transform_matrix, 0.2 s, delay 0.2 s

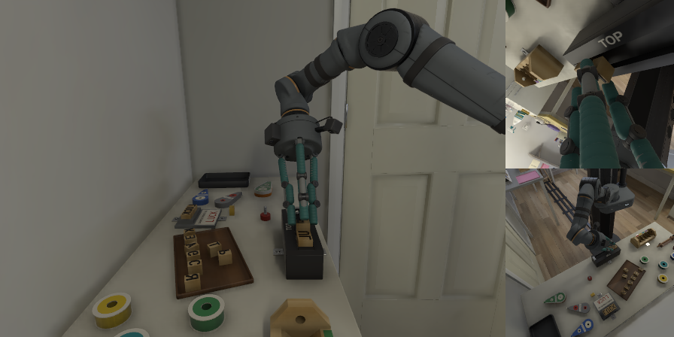R 497 -196 97, -13 63 -77, 14 -75 -64, 30. Base. Camera 459 311 320, 24 -94 -25, -97 -24 -4
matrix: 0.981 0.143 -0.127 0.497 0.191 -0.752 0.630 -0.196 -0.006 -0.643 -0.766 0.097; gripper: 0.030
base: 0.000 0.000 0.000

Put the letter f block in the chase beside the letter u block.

matrix: 0.982 0.149 -0.118 0.497 0.190 -0.752 0.631 -0.194 0.005 -0.642 -0.767 0.095; gripper: 0.025
